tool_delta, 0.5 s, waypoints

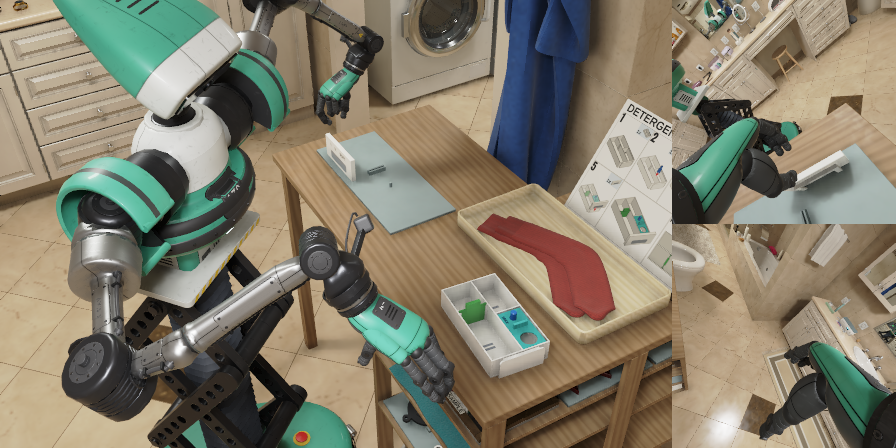R 38 807 685, 0 100 0, 92 0 -40, 96, tips 15 -12 123, 21 106 124, 4 106 125, -13 107 122, -28 104 102. L -73 1027 1744, 1 100 0, 89 -1 45, 29, tips 15 -25 124, 24 -69 125, 6 -69 125, -10 -40 66, -22 -39 60. Base. Camera 1196, -4 62 78, 100 7 0

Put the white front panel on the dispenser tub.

R500500500 L499501579499500502501t500499500i500501500m500501500r500500500l500500500 B500500500
